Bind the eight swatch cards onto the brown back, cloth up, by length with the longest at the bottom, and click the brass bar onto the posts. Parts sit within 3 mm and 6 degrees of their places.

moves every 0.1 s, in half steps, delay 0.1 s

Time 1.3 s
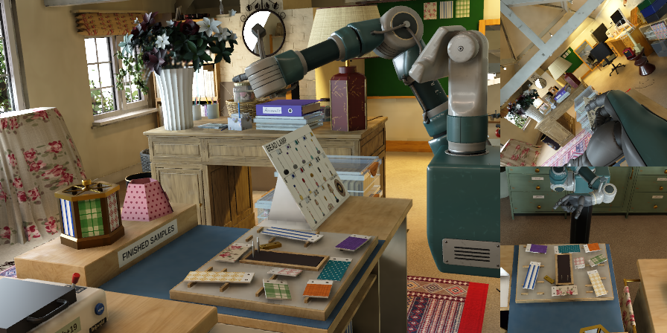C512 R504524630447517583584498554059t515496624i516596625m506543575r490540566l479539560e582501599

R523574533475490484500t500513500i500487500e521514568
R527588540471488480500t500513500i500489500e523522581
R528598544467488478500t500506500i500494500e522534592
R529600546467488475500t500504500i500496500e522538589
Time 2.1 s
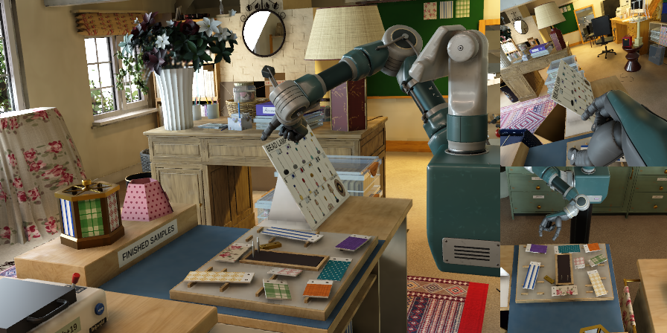C512 R514565648449565556573499568031t515514624i516577625m506543575r490540566l479539560e591512631

R526602549469486471500t500504500i500496500m500500499r500500499l500500499
R524602547472486471500t500498500i499505500m500500501e521570568
R524600547474488470500r500500501l500500501e516586572
R524600547474488470500r500500501e513580561
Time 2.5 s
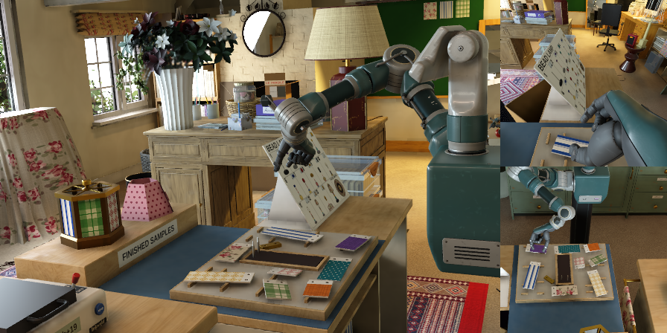C512 R520588658461585535566499575025t515519624i516574625m506543574r490540565l479539559e595524645

R522590541476488473500e512568547
R519576534481490476500e507562535
R514556524486492483500
R511538517491496489500
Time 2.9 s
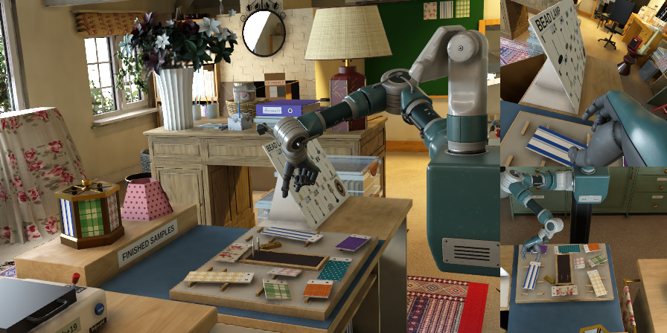C512 R525607666477596517559500580029t515516624i515577625m506543574r490540566l479539559e597539655

R506520508495498494500
hold
hold
hold
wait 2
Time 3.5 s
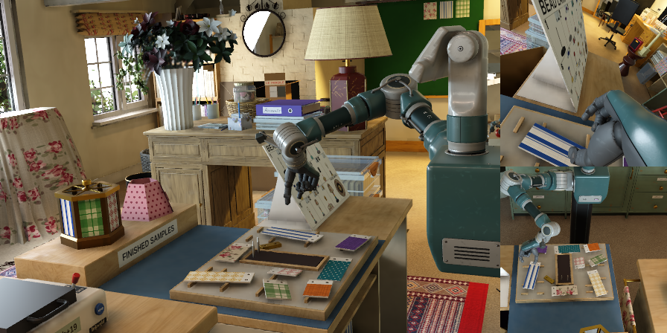C512 R526611668480597514558500581030t515516624i515577625m506543574r490540566l479539559e597542657

R502496496
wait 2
R500500497
R499510496
R497524492e491522507
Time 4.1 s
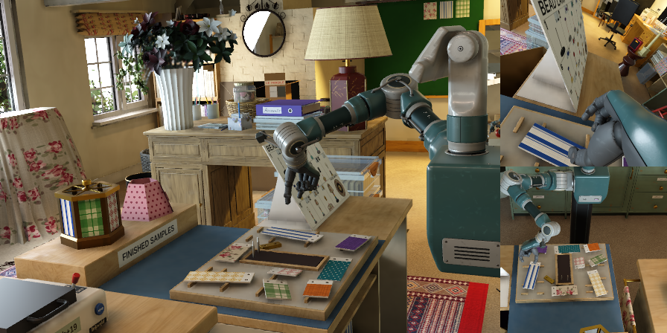C512 R526611668480597514558500581030t515516624i515577625m506543574r490540566l479539559e597542657

R495542491e486536511
R493554491
R493556491
R494552489
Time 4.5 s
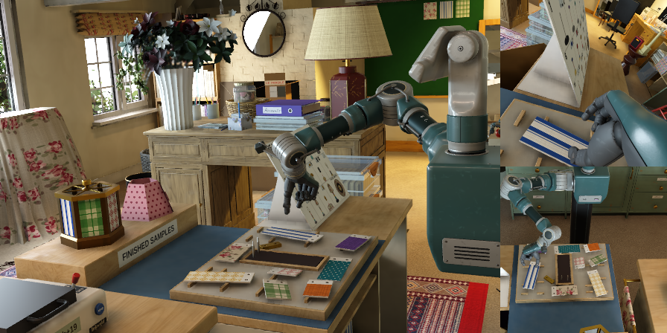C512 R524619667481597514558500581030t515516624i515577625m506543574r490540566l479539559e594548658

R495540491
R498526494e491522505
Re499516506
R502502496
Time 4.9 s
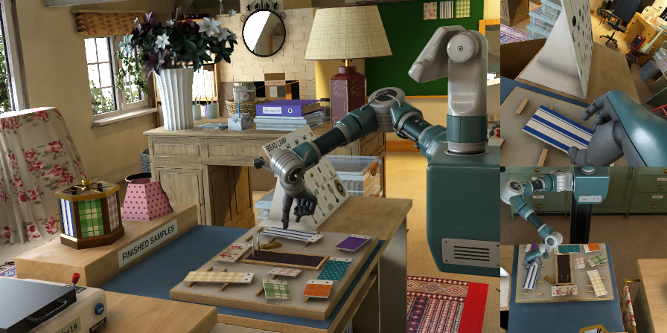C512 R523628665481597514558500581030t515516624i515577625m506543574r490540566l479539559e591552658

hold
hold
R500508500
R500518500
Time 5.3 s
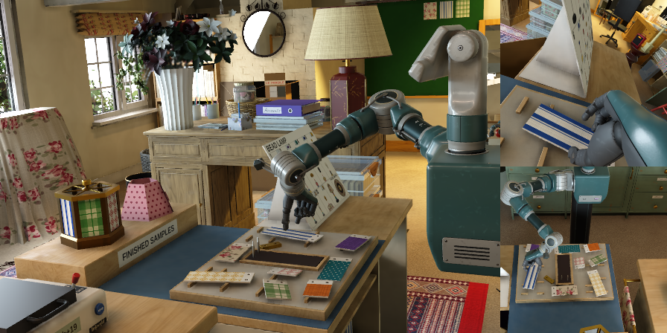C512 R523629665481597514558500581030t515516624i515577625m506543574r490540566l479539559e591553659

R500522500
R502518499e498520504
R502514499e503526508
R500512497e502522506
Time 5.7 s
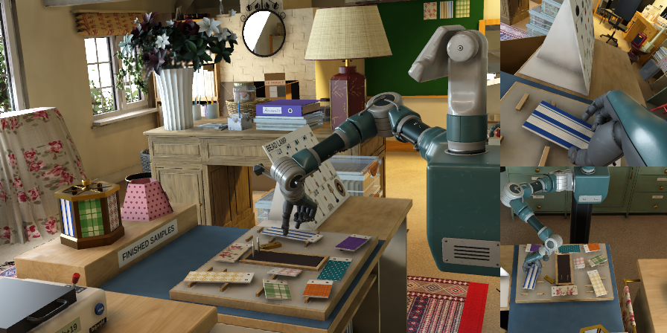C512 R523633666481597514558500581030t515516624i515577625m506543574r490540566l479539559e590555659

R500506497
R500502497
hold
hold
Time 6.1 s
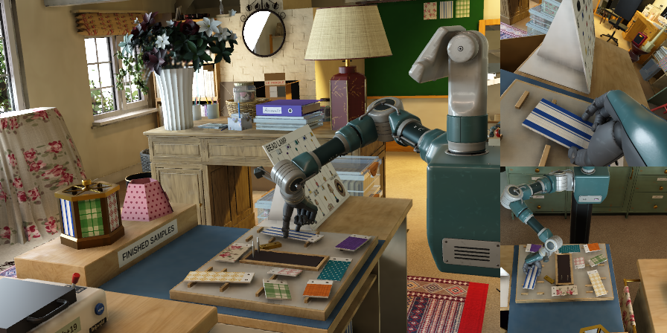C512 R523634666480597514558500581030t515516624i515578625m506543574r490540566l479539559e590558660

Ri500498500
Ri500495500
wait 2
Ri500495500
hold
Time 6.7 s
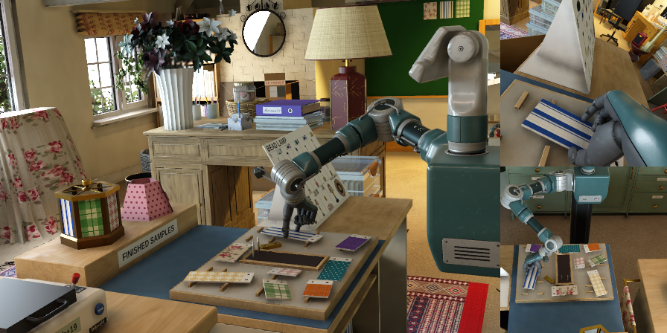C512 R523634666481597514558500581029t515515624i515576625m506543574r490540566l479539559e590558660

hold
Ri500495500
Ri500495500
Ri500495500
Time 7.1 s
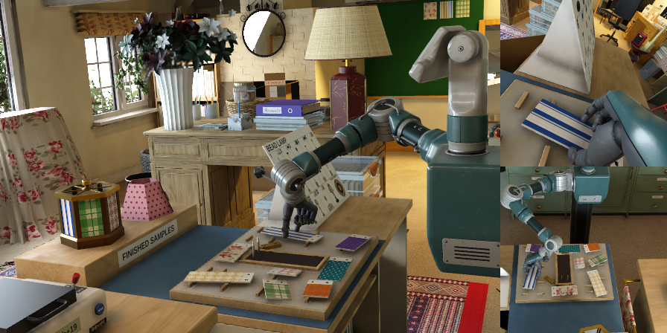C512 R523634666481597514558500581028t515515624i515574626m506543574r490540566l479539559e590558660

Ri500494500
Rt500504500i501495499
Rt500508499i501492498m500500498r500501498l500500499
Rm500500497r500500497l500500498
Rt500509499i501490498m500500497l501500497
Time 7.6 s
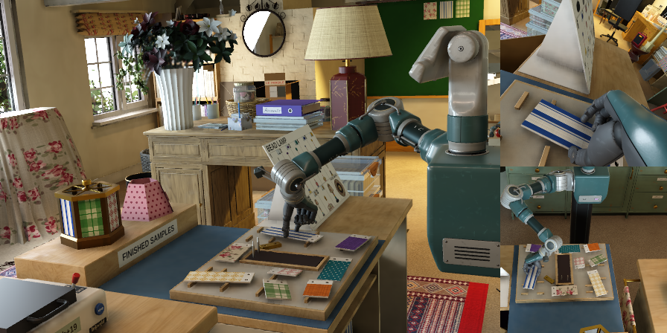C512 R523634666481597514558500581025t516518624i515572625m506543573r490540565l478539559e590558660

Rt500507499i501490498m500500497r500500497
Rt500509499i501489498m500500497l501501498
R500504497t500510499i501488498m500500497r500500497l500501498
Rt500511499i501487498m500500497r500501497l500500498
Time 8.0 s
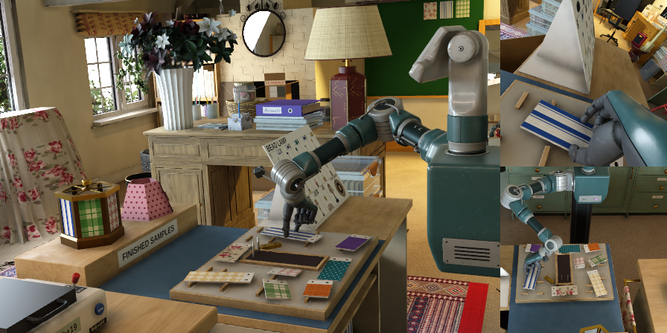C512 R523634666480597514558500581024t516519624i515572625m506543569r490540562l479540556e590558660

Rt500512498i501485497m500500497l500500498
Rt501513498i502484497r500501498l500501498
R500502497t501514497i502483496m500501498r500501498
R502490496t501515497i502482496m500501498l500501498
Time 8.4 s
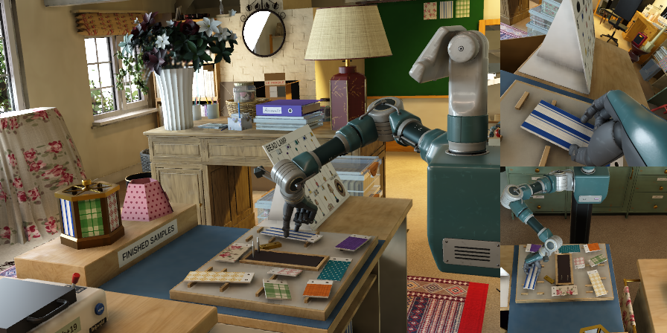C512 R523634666480597514558500581024t516519624i515572626m506544566r490541559l479540553e590558660

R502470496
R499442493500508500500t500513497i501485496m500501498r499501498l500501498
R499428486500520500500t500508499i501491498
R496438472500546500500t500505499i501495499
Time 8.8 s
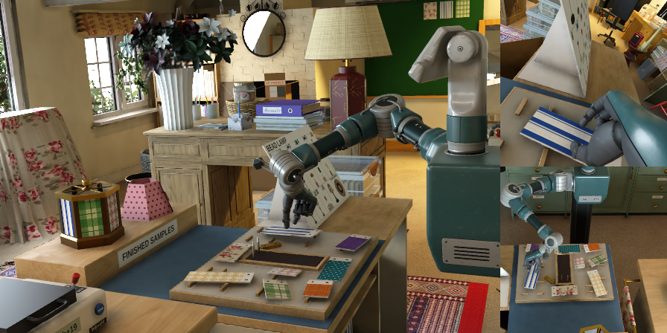C512 R523626665481597515562500579010t516528623i516560623m506545564r490542557l478542551e591556660

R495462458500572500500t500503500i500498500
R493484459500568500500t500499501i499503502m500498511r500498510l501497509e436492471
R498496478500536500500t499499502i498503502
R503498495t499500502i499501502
